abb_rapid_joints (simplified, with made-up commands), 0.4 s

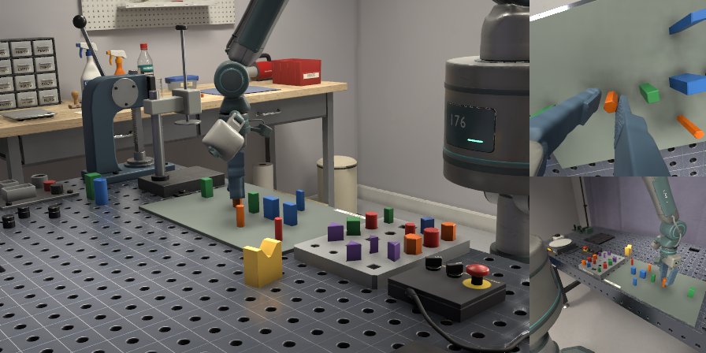R joints 23 67 83 0 29 -5, 598 -235 44, 0 0 -100, 31 95 0, 27. Torso joints 404. Base. Camera 1148 1090 425, -41 -88 -24, -90 43 -4
MoveAbsJ [22.6,67.2,83.1,0.4,29.4,-4.9], v10, fine, tool0;
g_MoveTo 27.4;
Set_torso [403.5];
Set_base [0.0,0.0,0.0];

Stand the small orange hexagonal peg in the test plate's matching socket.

MoveAbsJ [22.8,67.4,82.8,0.5,29.5,-5.2], v10, fine, tool0;
g_MoveTo 0.4;
Set_base [-0.1,0.0,0.0];
